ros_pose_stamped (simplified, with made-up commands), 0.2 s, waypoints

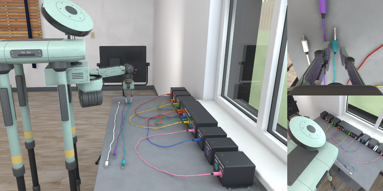R 524 492 35, 0 0 -100, 98 -20 0, 23. Base. Camera 203 -1256 597, 23 93 -29, 97 -24 0
pose: {position: {x: 0.5237, y: 0.4925, z: 0.0350}, orientation: {x: -0.774, y: -0.634, z: -0.001, w: 0.001}}
gripper: {position: 0.0226}
base: {forward: 0.0000, left: 0.0000, turn_left: 0.000}

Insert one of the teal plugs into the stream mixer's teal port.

pose: {position: {x: 0.5241, y: 0.4917, z: 0.0218}, orientation: {x: -0.773, y: -0.634, z: -0.001, w: 0.001}}
base: {forward: 0.0001, left: 0.0000, turn_left: 0.000}
